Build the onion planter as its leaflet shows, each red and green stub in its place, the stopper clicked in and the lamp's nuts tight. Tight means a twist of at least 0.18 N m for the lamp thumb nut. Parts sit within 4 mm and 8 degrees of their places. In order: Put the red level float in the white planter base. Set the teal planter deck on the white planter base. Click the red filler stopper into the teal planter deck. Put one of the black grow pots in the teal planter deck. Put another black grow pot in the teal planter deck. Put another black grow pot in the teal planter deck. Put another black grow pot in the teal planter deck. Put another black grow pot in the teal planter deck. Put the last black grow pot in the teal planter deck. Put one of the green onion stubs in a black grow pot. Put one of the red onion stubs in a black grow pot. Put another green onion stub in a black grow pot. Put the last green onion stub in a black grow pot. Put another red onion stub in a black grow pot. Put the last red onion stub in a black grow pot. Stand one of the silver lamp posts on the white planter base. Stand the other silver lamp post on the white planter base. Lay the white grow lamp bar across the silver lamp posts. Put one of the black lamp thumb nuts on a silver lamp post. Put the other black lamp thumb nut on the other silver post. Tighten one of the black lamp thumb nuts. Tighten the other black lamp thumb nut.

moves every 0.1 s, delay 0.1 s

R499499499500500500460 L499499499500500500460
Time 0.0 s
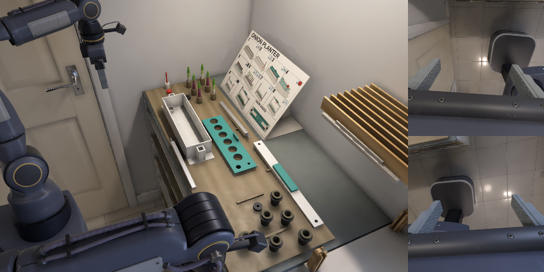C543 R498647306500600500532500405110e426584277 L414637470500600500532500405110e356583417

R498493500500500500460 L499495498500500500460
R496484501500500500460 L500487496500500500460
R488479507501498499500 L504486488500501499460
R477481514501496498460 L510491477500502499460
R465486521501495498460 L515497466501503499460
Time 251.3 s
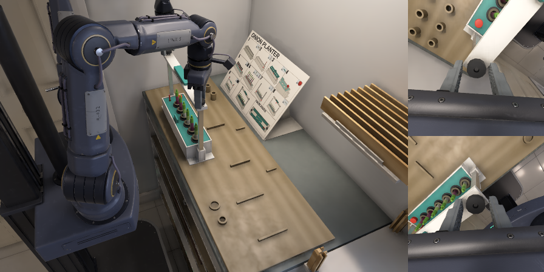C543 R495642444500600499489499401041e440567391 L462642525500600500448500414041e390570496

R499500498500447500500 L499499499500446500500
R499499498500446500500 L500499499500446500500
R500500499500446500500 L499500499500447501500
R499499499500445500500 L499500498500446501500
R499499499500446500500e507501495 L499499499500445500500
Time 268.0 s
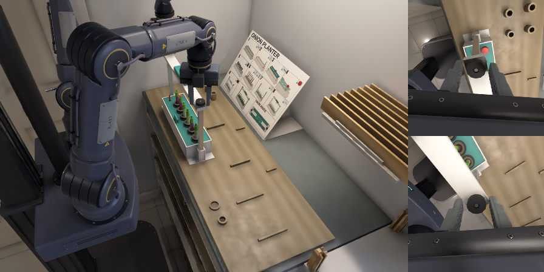C543 R495643444500600500600500497041e450567382 L462643525500600500598500517041e392569494

R500500499500453500500 L499499499500446500500e503498495
R499499499500454500500 L499499499500446500500
R499499499500455500500 L500499499500447500500
R499499499501453500500e504501497 L499499499500445500500
R499500499501463500500 L499499499501457500500
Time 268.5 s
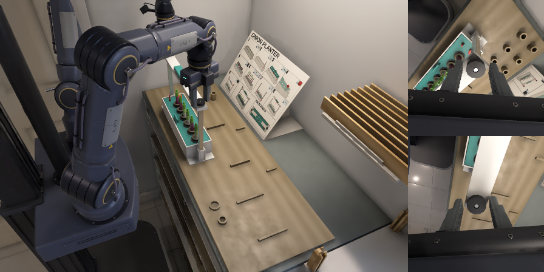C543 R495643444500600500568500573041e454568379 L462643525499600499540501592041e393569492

R499500499500481500500 L499499498501478500500
hold
R499499499
R499499499500501500460 L499499499500501499460
hold
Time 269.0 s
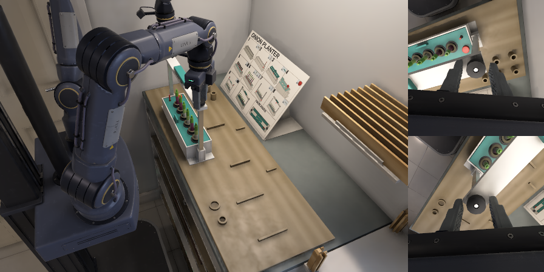C543 R495643444500600500540500591041e454568379 L462643525500600500502500600041e393568491

L499499499500500500500
L500500499
hold
hold
R499500499500510500500 L499500499500511500500
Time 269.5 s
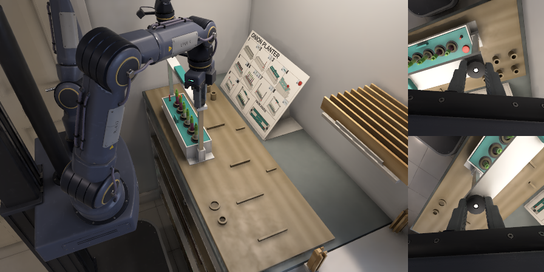C543 R495643444500600500541500591027e454568379 L462643525500600500502500600027e393568491

R499500499500529500500 L499500499500532500500
R499500499500544500500 L499500499500547500500
R499500498500550500500 L499500499500553500500
R499500498500549500500 L499500499500552500500
R499500499500550500500 L499500499500553500500
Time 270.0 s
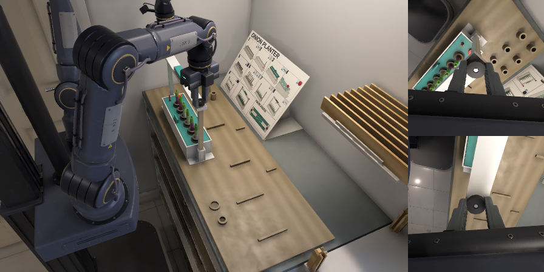C543 R495643444500600500582500557027e452568380 L462643525500600500556500583027e393569492

R499500499500550500500 L499500499500553500500
R499500499500549500500 L499500499500552500500
R500500499500549500500e490499509 L499500499500553500500
R500500498499550500500 L499500499500554500500
R499500498499549500500 L499500499500552500500
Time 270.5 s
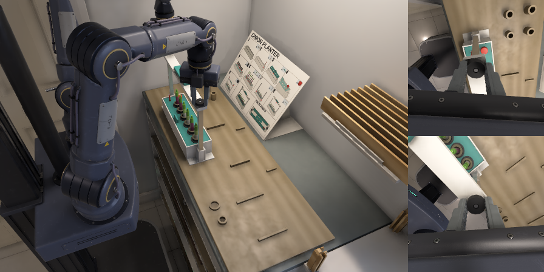C543 R495643444500600500596500471027e448567383 L462643525500600500600500502027e392569493

R499500498499551500500 L499500499500553500500
R499500498499551500500 L499500499500554500500
R499500499499549500500 L499500499500553500500
R499500499499549500500 L499500499500553500500
R499500498499550500500e488500513 L499500499501553500500
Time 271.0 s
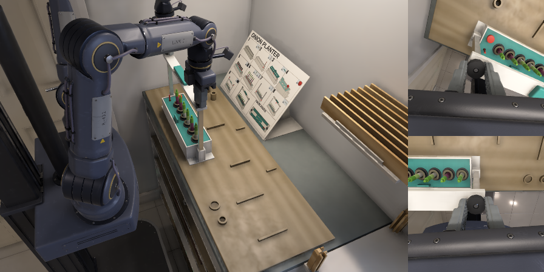C543 R495643444500600500538500408027e444567386 L462643525500600500560500420027e391569494

R499500498499550500500 L499500499501553500500
R499500498499550500500 L499500499500554500500
R499500498499549500500 L499500499500553500500
R499500498499550500500 L499500499501553500500
R499500498499550500500 L499500499501553500500
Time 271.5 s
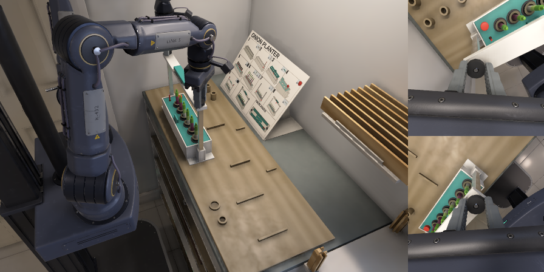C543 R495643444500600501451500413027e438567392 L462643525500600500469500405027e391570495

R499500499499550500500e486505518 L499500499500553500500
R499500499499549500500 L499500500500553500500
R499500499499550501500 L499500500500554500500
R499500499499540501500 L499500499500543500500
R499500499500521500500 L499500499500523500500
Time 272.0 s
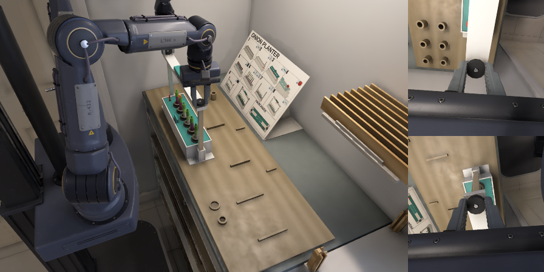C543 R495643444500600500402500482027e432569400 L462643525500600500405500469027e391570496

R499500499500507500500
hold
L499500500500502500500
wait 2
R499499499500501500515 L499500500500502500514
R499499499500501500512 L499500500500502500512
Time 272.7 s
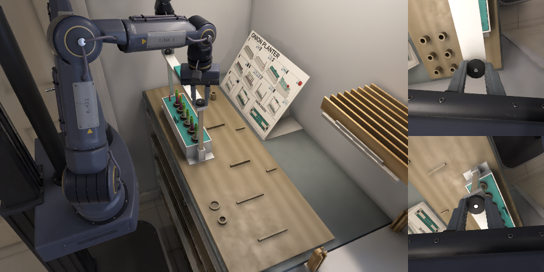C543 R495643444500600500400500500027e431570401 L462643525500600500401500488027e390570496

hold
hold
hold
R499500498
R499494498 L500493498
R499484498 L500483498
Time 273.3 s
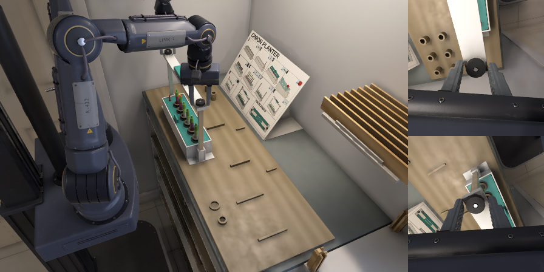C543 R495643444500600500400500501039e430570401 L462643525500600500401500489039e391570496

R496473497500497500500 L496472497500497500500
R490465494500493500500 L490465494500493500500
R483466491500488500500 L483465491500488500500
R477475489500484500500 L477474488500483500500
R474483488500481500521 L474483488500481500521
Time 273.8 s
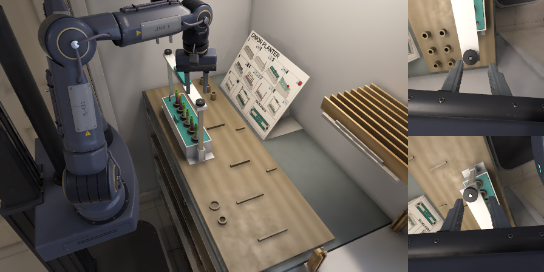C543 R491630442500600500400500492039e429567395 L458630524500600500402500480039e386569494

R473486488500480500500 L473486488500480500500
R474487488500480500500 L474486488500481500500
R474486487500480500500e494496472 L473486487500480500500
R476490488500482501500e496497474 L476490488500482501500
R480497490500486501500 L480497490500486501500
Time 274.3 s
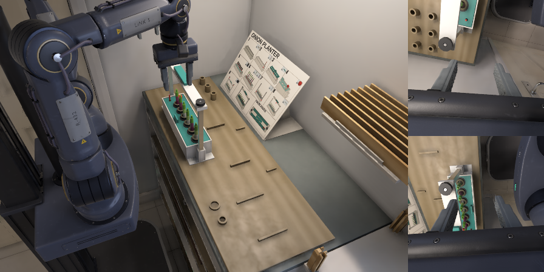C543 R478622437500600500410500457060e425564378 L445622518501600500415500447060e372569489

R487503494499491500500 L487503494500491500500
R494506497499496500500 L494506497500496500500
R498506498 L498505499
L500503499
R499500499 L500500498500500500500
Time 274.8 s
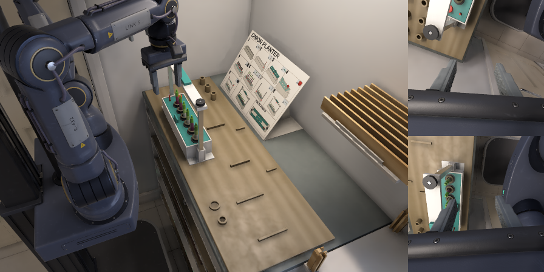C543 R472623434500600500417500444060e424564372 L439623516500600500424500435060e366570486

hold
hold
hold
hold
hold
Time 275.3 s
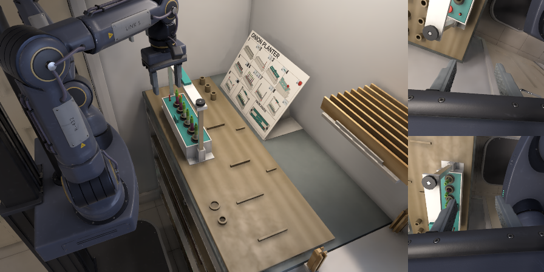C543 R472623434500600500417499445060e424564372 L439623515500600500424500435060e366570486

hold
hold
hold
hold
hold
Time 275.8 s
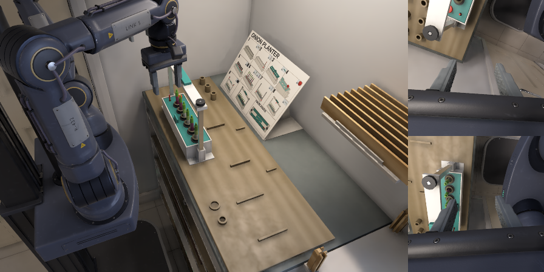C543 R472623434500600500417499445060e424564372 L439623515500600500424500435060e366570486

done
